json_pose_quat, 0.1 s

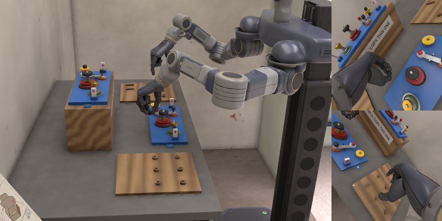R 447 -300 114, 0 0 -100, 91 42 0, 40, tips 15 9 124, 15 84 125, 7 44 74, -10 40 66, -21 39 60. L 515 60 80, 0 0 -100, -90 44 0, 8, tips 14 -34 124, 24 -56 126, 6 -57 125, -10 -43 56, -22 -42 51. Base. Camera 588 1461 693, -9 -91 -40, -100 9 2
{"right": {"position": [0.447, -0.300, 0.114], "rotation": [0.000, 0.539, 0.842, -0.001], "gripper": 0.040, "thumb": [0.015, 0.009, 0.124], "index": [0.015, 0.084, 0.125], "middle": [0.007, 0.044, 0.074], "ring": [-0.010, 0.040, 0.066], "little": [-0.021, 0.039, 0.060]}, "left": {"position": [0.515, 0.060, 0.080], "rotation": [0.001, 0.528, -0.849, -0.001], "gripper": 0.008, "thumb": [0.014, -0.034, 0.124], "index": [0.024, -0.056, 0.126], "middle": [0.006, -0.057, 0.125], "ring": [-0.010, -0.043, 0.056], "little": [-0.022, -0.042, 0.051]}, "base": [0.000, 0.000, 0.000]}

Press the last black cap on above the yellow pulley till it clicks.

{"right": {"gripper": 0.039, "thumb": [0.015, 0.010, 0.125], "index": [0.016, 0.084, 0.125], "middle": [0.006, 0.044, 0.073], "little": [-0.021, 0.039, 0.059]}, "left": {"position": [0.506, 0.008, 0.081], "rotation": [0.002, 0.517, -0.856, -0.001], "gripper": 0.000, "thumb": [0.016, -0.043, 0.121], "index": [0.022, -0.050, 0.124], "middle": [0.006, -0.054, 0.123], "ring": [-0.011, -0.043, 0.056], "little": [-0.021, -0.041, 0.051]}}
